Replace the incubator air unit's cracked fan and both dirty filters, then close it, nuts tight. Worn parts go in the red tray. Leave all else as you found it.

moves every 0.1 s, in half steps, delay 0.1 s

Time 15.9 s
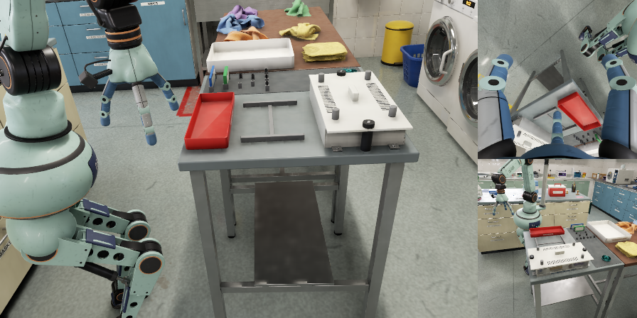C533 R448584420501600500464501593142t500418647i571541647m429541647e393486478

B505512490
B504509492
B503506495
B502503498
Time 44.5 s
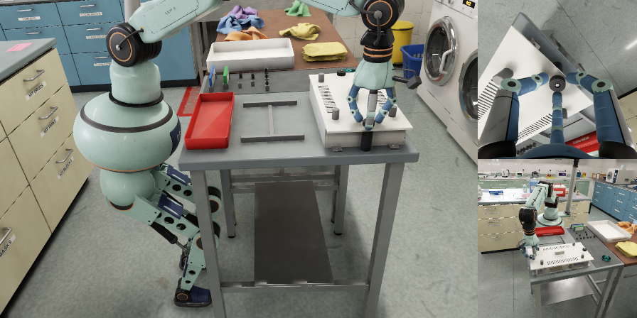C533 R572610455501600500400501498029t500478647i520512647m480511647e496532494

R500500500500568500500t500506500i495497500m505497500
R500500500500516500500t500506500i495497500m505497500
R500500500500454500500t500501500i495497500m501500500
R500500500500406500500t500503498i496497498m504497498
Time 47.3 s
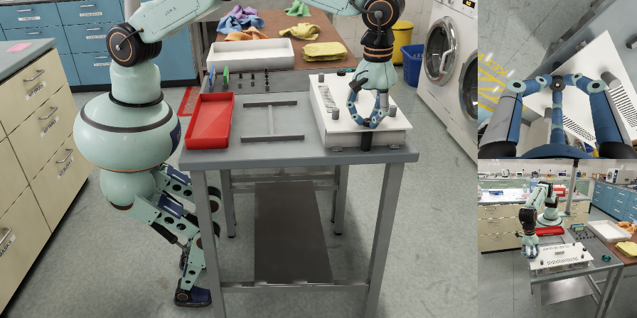C533 R572610455500600501449500586021t500482646i516509647m484509646e496532494

R498498499501432498500
hold
R500498500500496500500
hold
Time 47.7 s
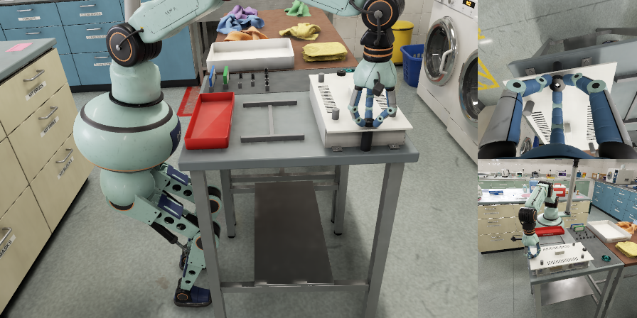C533 R572610455500600501426500567021t500482646i516509647m484509646e496532494

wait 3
R498498499
hold
hold
R498498499500502500500t500505498i494495497m507497497
R498498499500504500500t500500499i499500500m501500500
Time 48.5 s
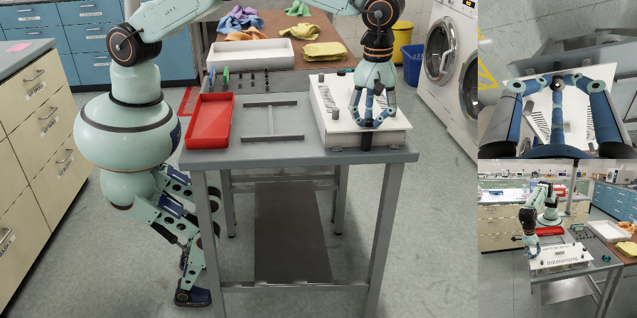C533 R572610455501600501426500567021t500482646i516509647m484509646e496532494

R498498499500506500500t500498500i502501500m498501500
R498498499500512500500t500496500i504502500m497502500
R500500500500552500500t500494500i506503499m495503499
R500500500500594500500i505503500
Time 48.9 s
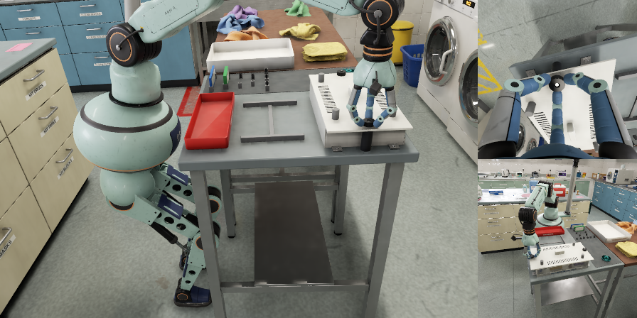C533 R572609455501600501448500586031t500476647i520511646m479512646e495531494

R500500500499614502500t500497500i503502500
R500500500499618502500m499501500
R500500500500618500500
R500500500500618500500
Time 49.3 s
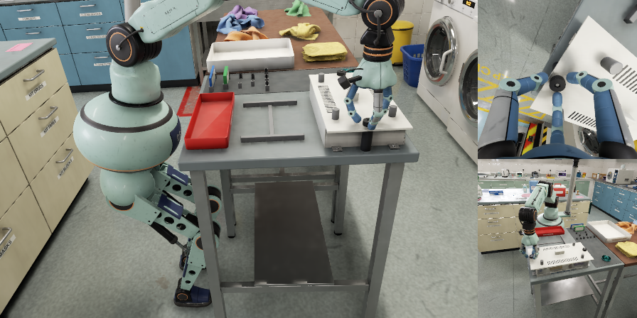C533 R572609455501600500524500597035t500474647i522513647m478513646e495531494

R500500500500616500500
R500500500500618500500
R500500500500616500500
R500500500502616501500
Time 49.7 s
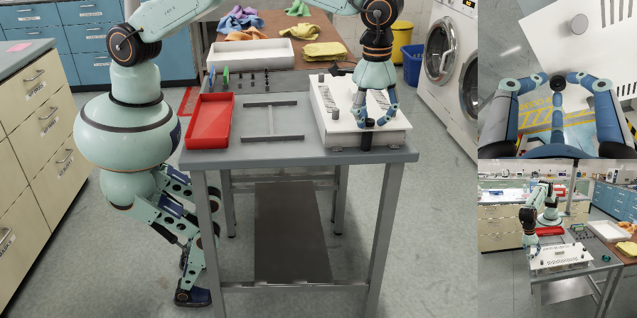C533 R572609455501600500590499543035t500474647i522513647m478513646e495531494

R500500500502618501500
R500500500499616502500
R500500500499614502500
R500500500500616500500
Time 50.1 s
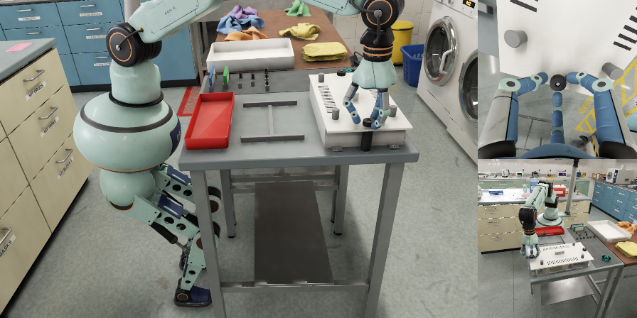C533 R572609455500600500585500447035t500474647i522513647m478513646e496532494

R500500500500616500500
R500500500500616500500
R500500500500614500500
R500500500500616500500
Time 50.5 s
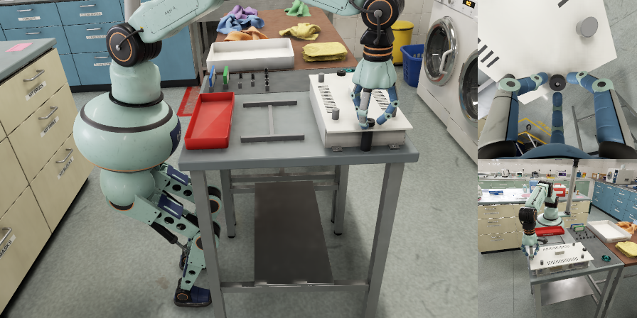C533 R572609455501600500512500401035t500474647i522513647m478513646e496531494

R500500500500618500500
R500500500500616500500t500505500i496498500m503498500
R500500500500616500500
R500500500500606500500t500505500i496497500m503498500
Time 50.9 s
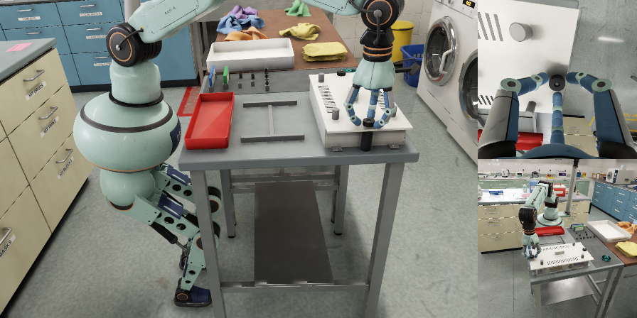C533 R572609455501600500431501428029t500479647i519511647m480512646e495531494

R500500500500568500500t500505500i496497500m504498500
R500500500500516500500t500501500i496497500m503498500
R500500500500454500500i495498500m504498501
R501500498500406500500t500499499i500500499m504498500
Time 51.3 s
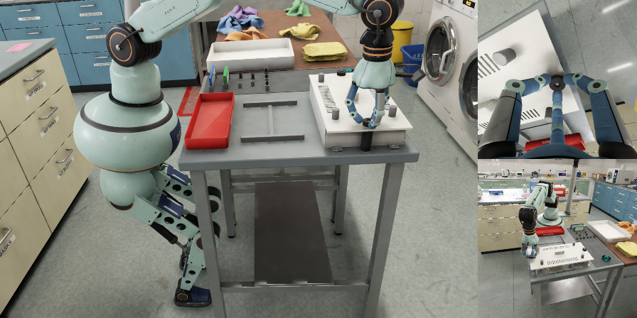C533 R572609455501600500435501424024t500479647i516510647m483510647e495531494

R500500500500384500500t500502499i498498499m501500499
R500500500500382500500t500507498i494495497m505497497
R500500500500384500500t500510496i489491494m508495495
R499500502500382500500t500511496i487490493m511494495
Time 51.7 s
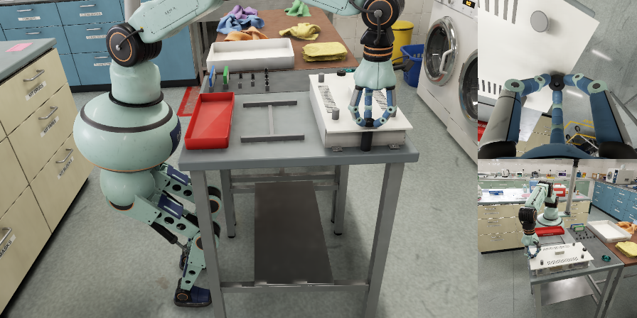C533 R572609455500600500518500402021t500481646i515510647m485509646e496532494

R499500502500380500500i488489493m510494495
R500500500500380500500
R498500499500380500500
R498498499500384500500
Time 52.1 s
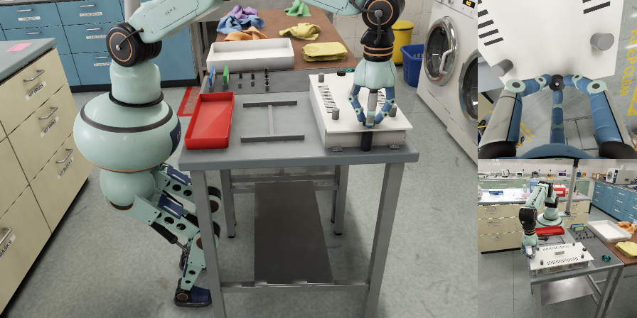C533 R572609455501600500588499453020t500481646i515510647m485510646e496531494

R498500499500382500500
R498500499500380500500
R498498499500384500500
R498500499500382500500
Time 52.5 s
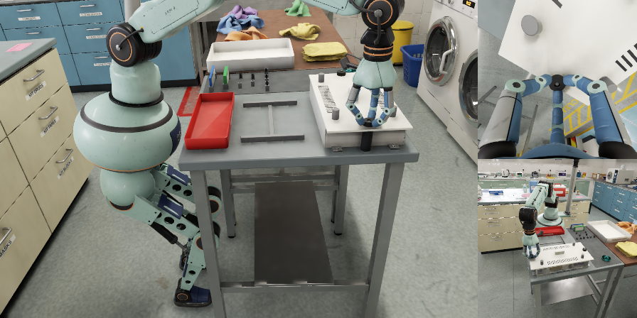C533 R572609455501600500592499540020t500481646i515510647m485510646e496531494

R498500499500380500500
R498498499500382500500i489488493
R498500499500382500500
R499500497500380500500
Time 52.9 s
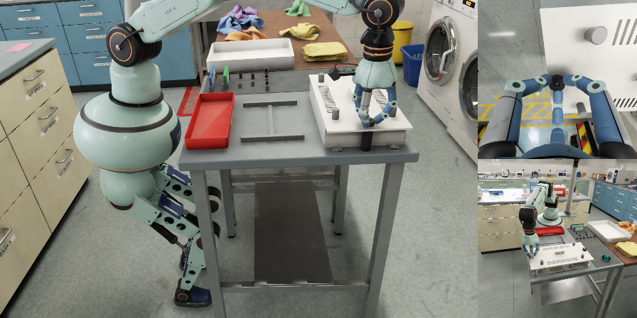C533 R572609455501600500537499593020t500481647i515510647m485510646e496531494

R499498497500380500500
R499498497500380500500
R499496497501382498500
R499496497501390498500
